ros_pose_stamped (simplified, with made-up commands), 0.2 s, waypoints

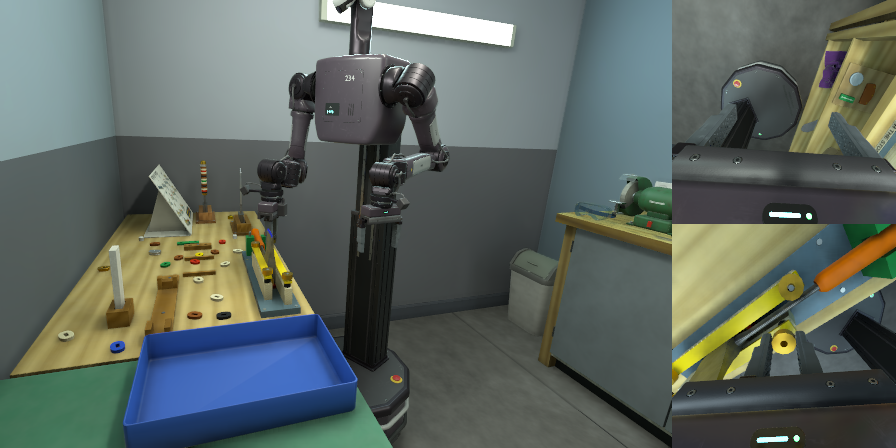R 388 -41 900, 0 0 -100, -87 -49 0, 27. L 221 241 911, 0 0 -100, 93 -36 0, 110. Base. Camera 1120 819 1252, -74 -62 -26, -65 76 5
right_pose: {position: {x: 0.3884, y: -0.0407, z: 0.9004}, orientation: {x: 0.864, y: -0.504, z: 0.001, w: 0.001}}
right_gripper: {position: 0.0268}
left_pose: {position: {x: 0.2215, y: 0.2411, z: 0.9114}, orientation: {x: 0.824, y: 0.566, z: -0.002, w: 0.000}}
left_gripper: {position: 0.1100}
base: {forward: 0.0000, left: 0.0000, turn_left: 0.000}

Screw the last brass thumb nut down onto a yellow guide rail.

right_pose: {position: {x: 0.3878, y: -0.0386, z: 0.8958}, orientation: {x: 0.864, y: -0.503, z: 0.001, w: 0.001}}
right_gripper: {position: 0.0008}
